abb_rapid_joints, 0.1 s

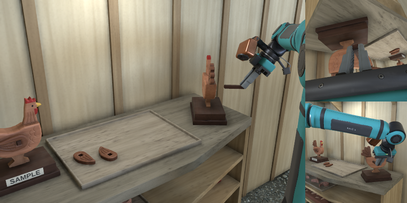R joints 28 -4 105 36 90 -106, 579 -125 148, 14 59 -79, -97 26 2, 11. Camera -454 515 565, 89 -24 -38, -26 -96 -1
MoveAbsJ [27.8,-4.2,105.0,36.1,89.9,-106.0], vmax, fine, tool0;
g_MoveTo 10.9;

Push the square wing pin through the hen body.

MoveAbsJ [26.0,-2.0,102.9,35.4,85.2,-102.7], vmax, fine, tool0;
g_MoveTo 0.0;
